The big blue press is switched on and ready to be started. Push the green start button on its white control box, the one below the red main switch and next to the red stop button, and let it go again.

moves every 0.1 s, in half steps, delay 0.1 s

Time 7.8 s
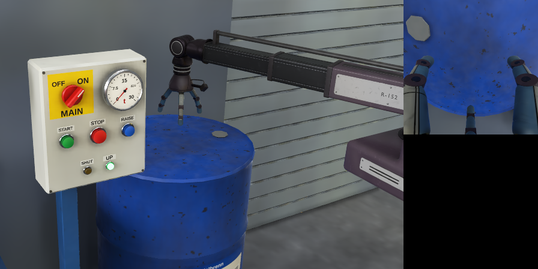C524 R488683717500600500417500444142t500418647i571541647m429541647e509621704

hold
R501500490501500502500
R503500475500500504500
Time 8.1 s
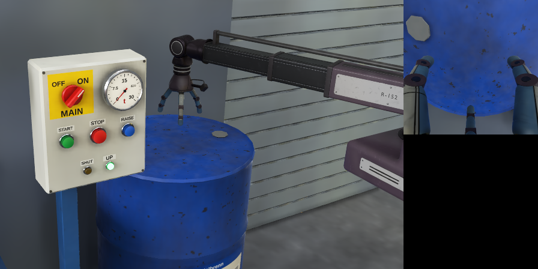C524 R488683717500600500417500444142t500418647i571541647m429541647e509621704

R508500448503502508500
R512498422503502512500
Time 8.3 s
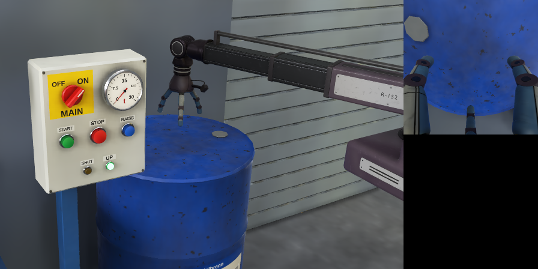C524 R488683714498600501417499444142t500418647i571541647m429541647e511621701

R517498395505502516500
R521496374505502520500
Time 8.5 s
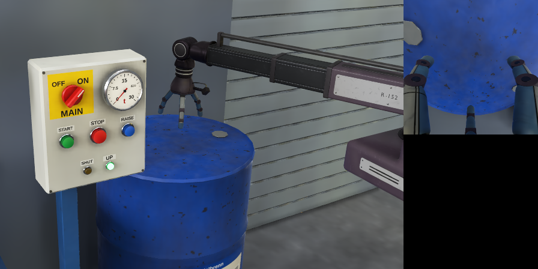C524 R489683709495600501417497445142t500418647i571541647m429541647e512621697

R522494361505504523500
R522492354506504525500
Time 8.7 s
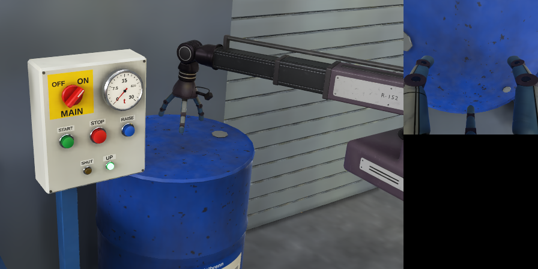C524 R491683699490599503417493445142t500418647i571541647m429541647e517621688

R524490353504502526500
R524490353504502526500
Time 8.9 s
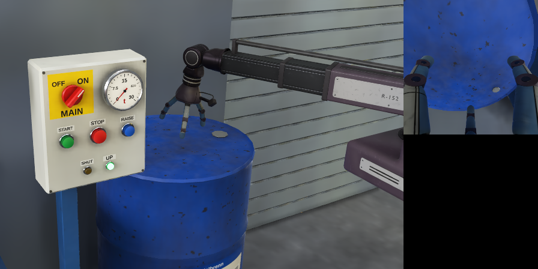C524 R492682684482598505417488446142t500418647i571541647m429541647e526621670

R524488353503502524500
R524486353503502524500
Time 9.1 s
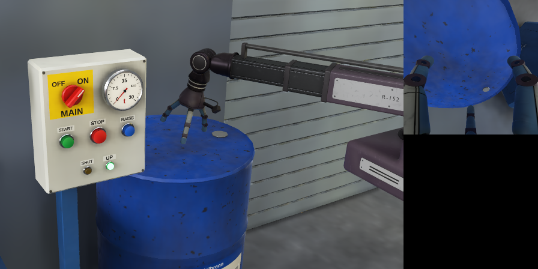C524 R494681672475597507418482446142t500418647i571541647m429541647e533622659

R524484353501500525500
R524482353501500525500
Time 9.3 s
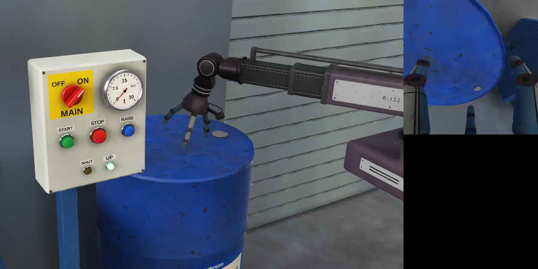C524 R495680664470595508418479446142t500418647i571541647m429541647e536621653

R524482353500500523500
R524482353500500523500
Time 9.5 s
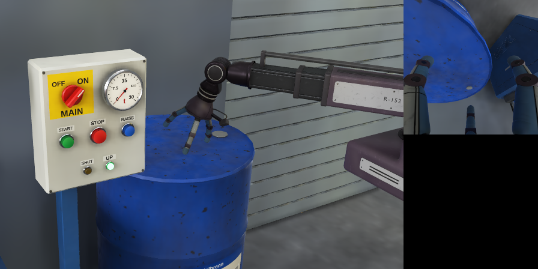C524 R497679652464593508420474446142t500418647i571541647m429541647e542621643

R524480353500498523500
R524478353499498524500
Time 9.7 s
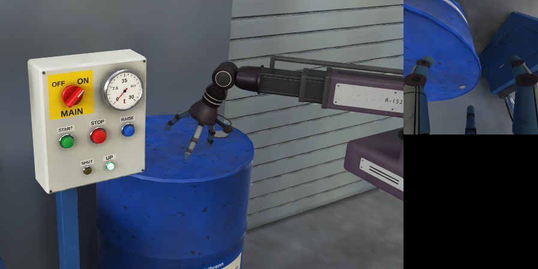C524 R499677637457590509422468446142t500418647i571541647m429541647e550621627

R522478354498498523500
R523476356498496523500
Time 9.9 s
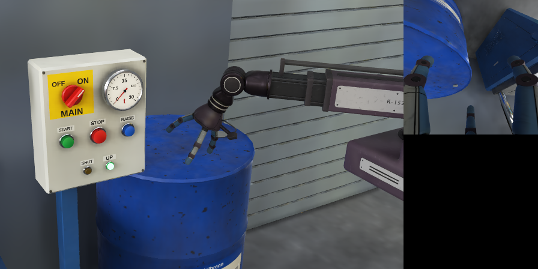C524 R500675628452587509424464446142t500418647i571541647m429541647e553621622

R523476356496496524500
R523474356496494524500
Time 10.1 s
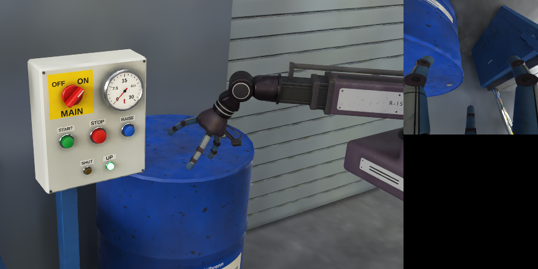C524 R502673617447584508427459445142t500418647i571541647m429541647e558621613

R523472356495494522500
R521472355495494522500
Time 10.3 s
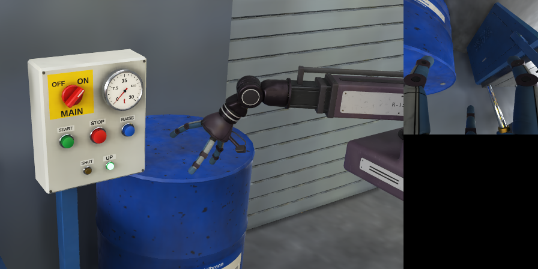C524 R503671605441581506430454445142t500418647i571541647m429541647e563621604

R521470355493492523500
R521470355493492523500
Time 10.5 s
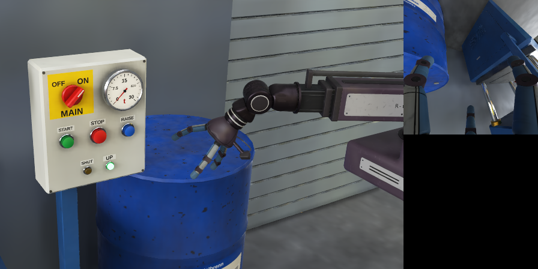C524 R505669593437577505434449444142t500418647i571541647m429541647e568621596

R519470356493490523500
R519470356492490521500
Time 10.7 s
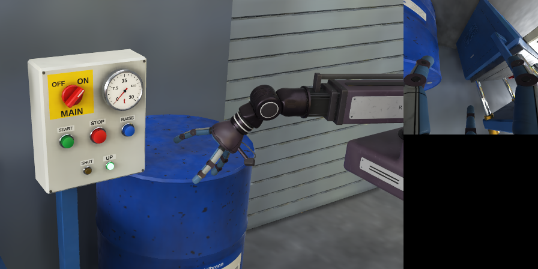C524 R507666579431572501440443444142t500418647i571541647m429541647e574621584

R514468357490490522500
R512468356489490521500
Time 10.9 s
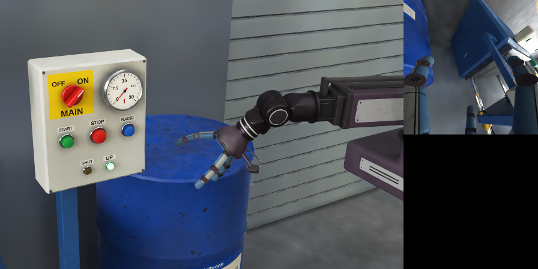C524 R508664570427569499444440443142t500418647i571541647m429541647e575621580

R507466356489490521500
R503466357489490521500
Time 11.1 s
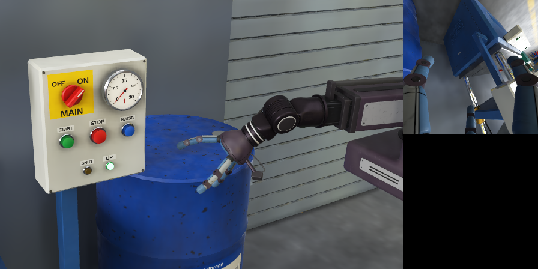C524 R508661558424564495449435444142t500418647i571541647m429541647e578622573

R496466357488492519500
R488466356488494519500
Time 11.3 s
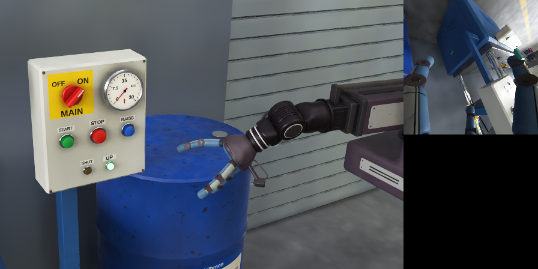C524 R508658547420560492454431444142t500418647i571541647m429541647e579622565

R476466359488496519500
R464466362488498519500
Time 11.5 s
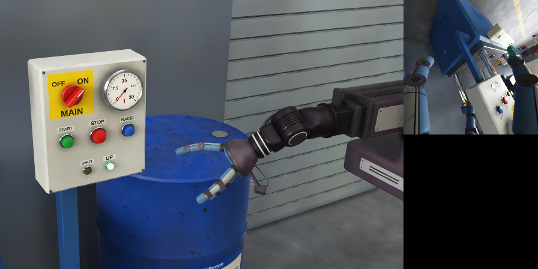C524 R507656535417555489458427446142t500418647i571541647m429541647e580622557

R446466368490502518500
R430466376489506516500
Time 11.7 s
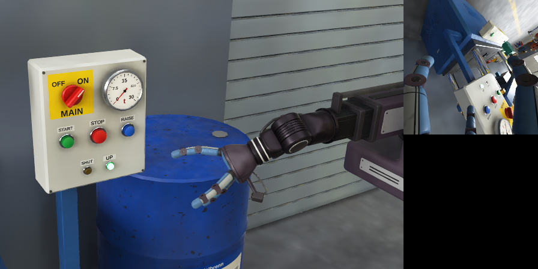C524 R504653524415551487462423448142t500418647i571541647m429541647e578622549

R411468388489510516500
R399468398488512515500
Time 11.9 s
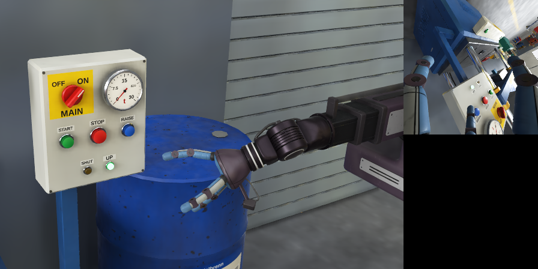C524 R496649512412545488465420452142t500418647i571541647m429541647e571622535

R387470410490516514500
R379472420490520514500
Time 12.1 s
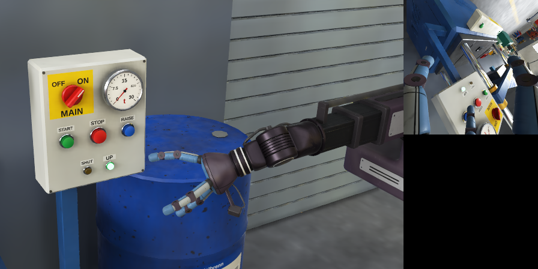C524 R490648507410542489466417455142t500418647i571541647m429541647e567622531

R371472429491524512500
R366474440491526512500
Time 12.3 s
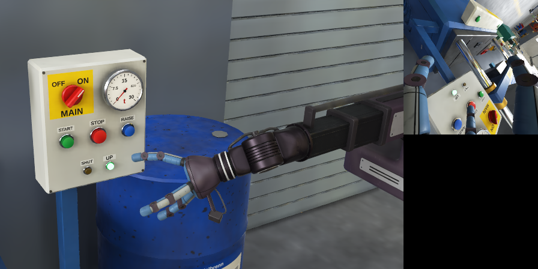C524 R477645499408538495467414460142t500418647i571541647m429541647e554621518

R368474448492528514500
R375476455492528514500
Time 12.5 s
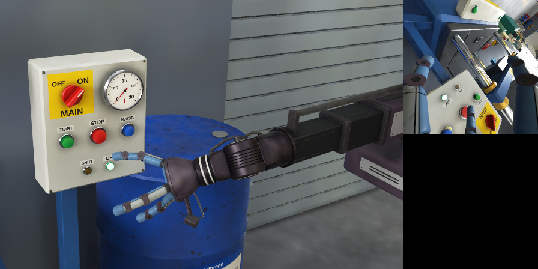C524 R469643495407536499467413463142t500418647i571541647m429541647e549621514

R390478463494526513500
R408480470495524510500
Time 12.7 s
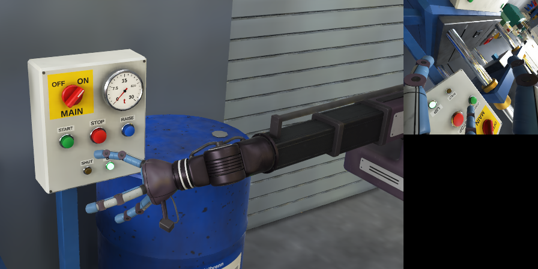C524 R459642492406533506467411468142t500418647i571541647m429541647e539621506

R428482479495520508500
R448486485497516507500
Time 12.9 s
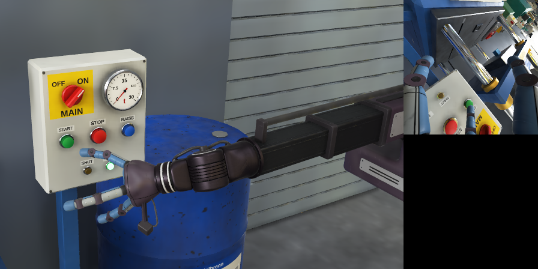C524 R452640490405530512468410471142t500418647i571541647m429541647e531622500

R469490491
R483494496499506503500
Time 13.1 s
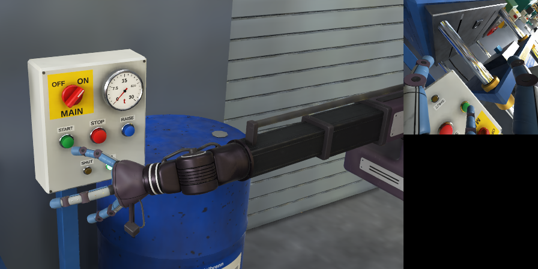C524 R448639489405529515468409473142t500418647i571541647m429541647e526621496

R494498499
hold
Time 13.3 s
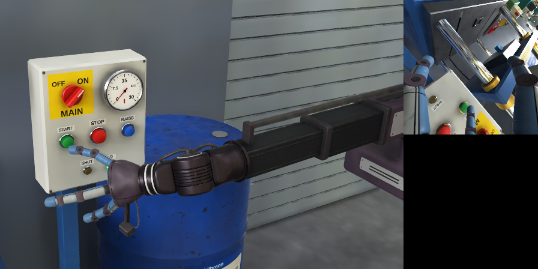C524 R446639489406528517468409474142t500418647i571541647m429541647e524621494

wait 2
R498500504500504500500
R494500506501506502500
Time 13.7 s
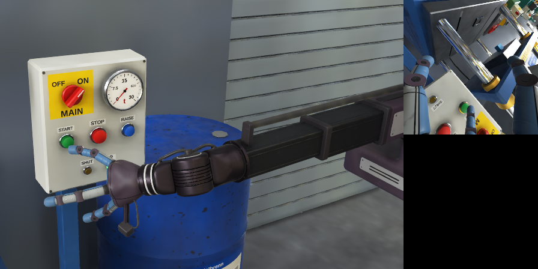C524 R446639489406528517468409474142t500418647i571541647m429541647e524621494

R492500510501510502500
R492498510501510502500
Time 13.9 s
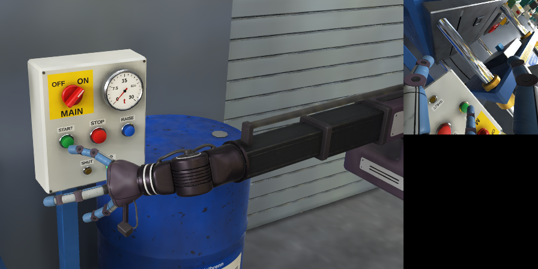C524 R446639489406528518468409475142t500418647i571541647m429541647e523621493

R490498511500512500500
R492498510500512500500
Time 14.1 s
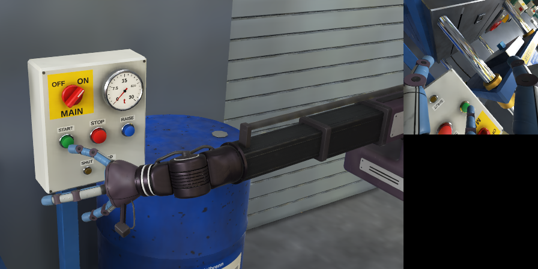C524 R445639490406527521468409475142t500418647i571541647m429541647e523622492

R490498511500512500500
R490498511500512500500
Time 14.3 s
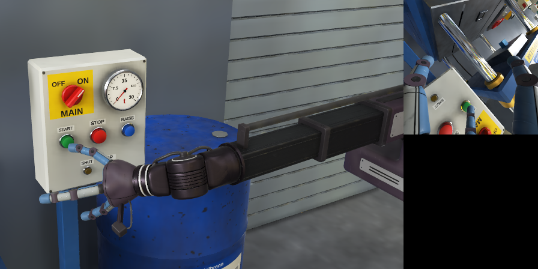C524 R445638491407527524467409476142t500418647i571541647m429541647e521622491

R489498509500512500500
R489498509500512500500
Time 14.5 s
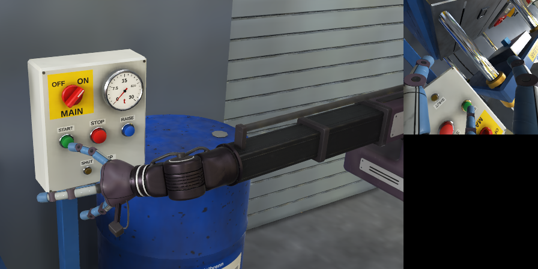C524 R444638492408527528466409478142t500418647i571541647m429541647e519622490

R489498509500512500500
R489498509500512500500
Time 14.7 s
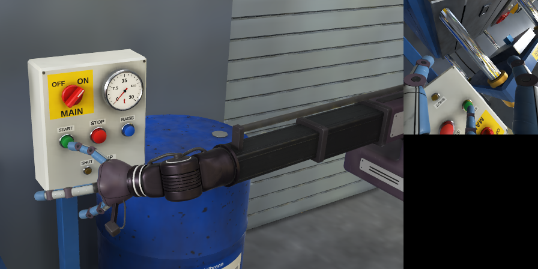C524 R443638492409527530466409478142t500418647i571541647m429541647e519622489

R488498507500514500500
R488500507500514500500
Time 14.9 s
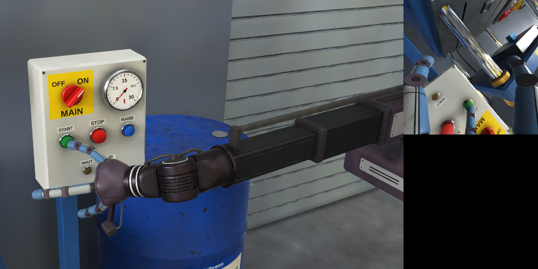C524 R442638493410527533465409479142t500418647i571541647m429541647e517622488

R489500505500514500500
R490500506500514500500
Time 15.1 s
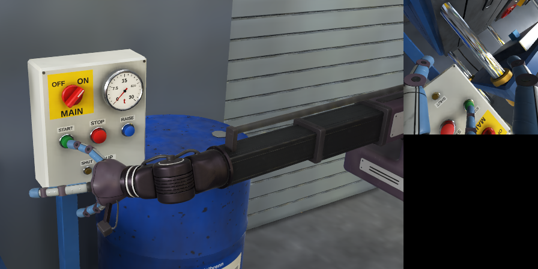C524 R441638494411527537465408481142t500418647i571541647m429541647e515622487

R489498509
R490500511
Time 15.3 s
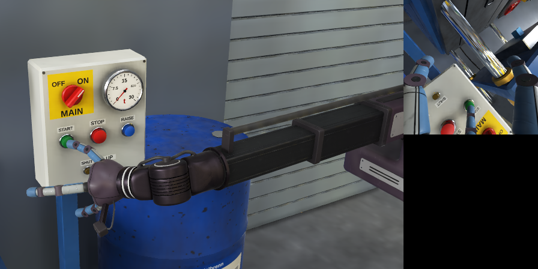C524 R440638494413527541464409482142t500418647i571541647m430541647e513622485

R490500514
R491500515
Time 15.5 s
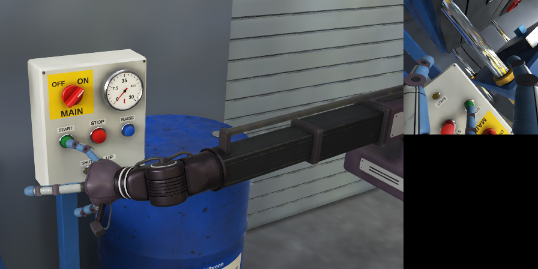C524 R440638495413527542464408483142t500418647i571541647m430541647e513622485

R500500500m498500499
R500502500
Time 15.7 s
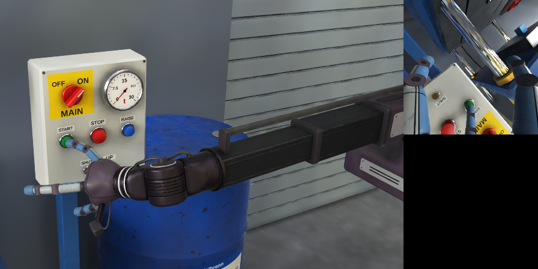C524 R440638495413526543464408483142t500418647i571541647m431540647e512622485

R500502500m497502499
Rm497502499
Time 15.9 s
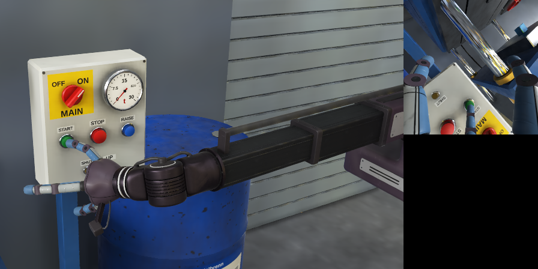C524 R440638495413526543464408483142t500418647i571541647m430540647e512622484

hold
Rm496502499
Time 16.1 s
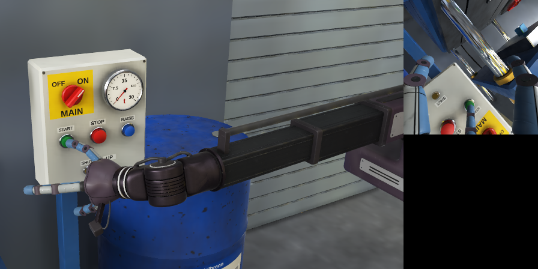C524 R440638495413526543464408483142t500418647i571541647m430540648e512622485

R499502503m496502498
R501502502499496498500
R504502502499490498500m496502498
R514502500499480498500m496502498
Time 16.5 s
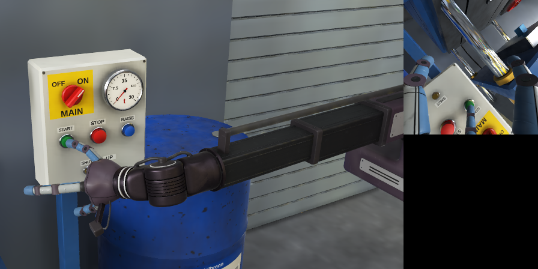C524 R440638495413527542464408483142t500418647i571541647m430541647e512622485

R523502495499470498500
R534500491499462498500
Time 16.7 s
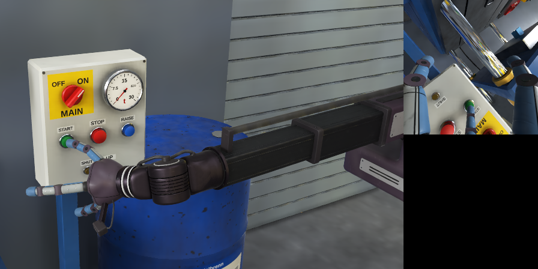C524 R441638494410527535465409480142t500418647i571541647m428542646e516622488

R542500488500456500500
R552500484500454500500
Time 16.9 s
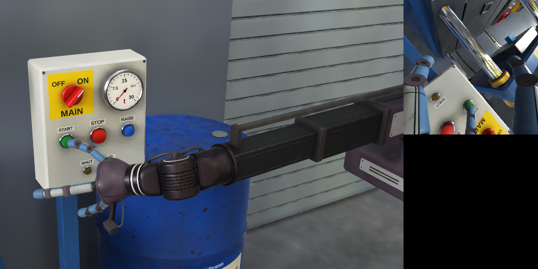C524 R443638494408527528466409477142t500418647i571541647m427542646e518622491

R561500481498452501500m502499501
R571500477498452501500
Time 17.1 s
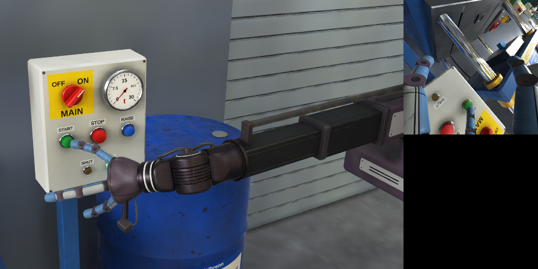C524 R447638492405527516469409473142t500418647i571541647m426542645e524622496

R580500476498452501500
R585498478500454500500
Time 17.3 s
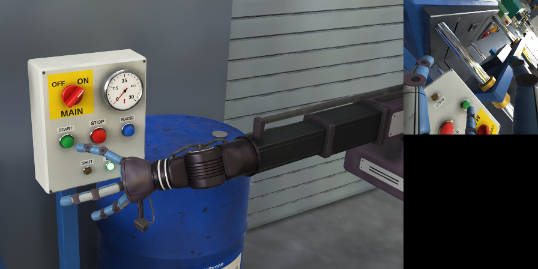C524 R453638490404527503473409470142t500418647i571541647m428542646e530622502

R587498481500456500500
R579498484500462500500
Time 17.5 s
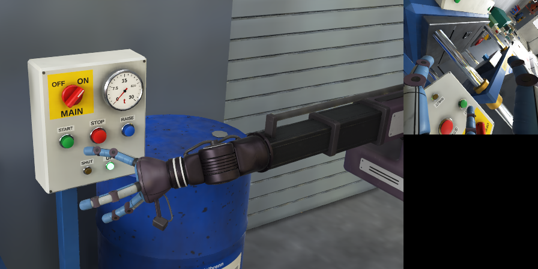C524 R459638488404527491477409467142t500418647i571541647m428542646e537622507

R566500489500470500500
R545500493
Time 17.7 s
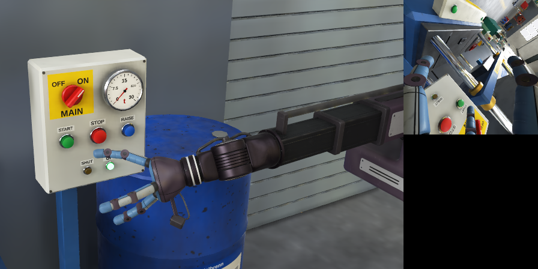C524 R466638486406527481481409464142t500418647i571541647m428541646e543622512

R524500497500490500500
hold
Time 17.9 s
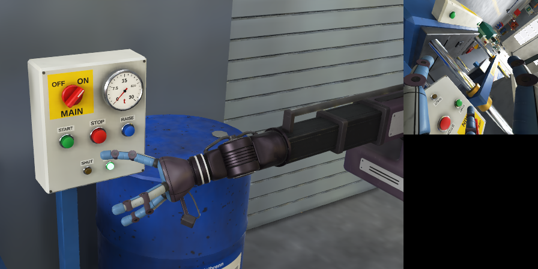C524 R470638485407527476483409463142t500418647i571541647m428541646e547622515

hold
hold
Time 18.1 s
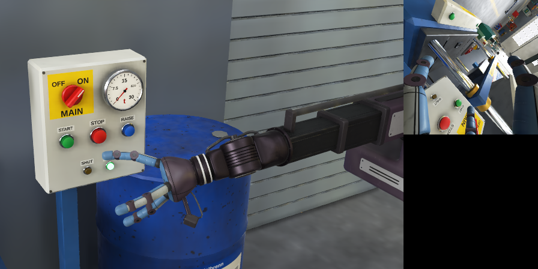C524 R470638485407527475483409463142t500418647i571541647m428541646e547622515

hold
hold
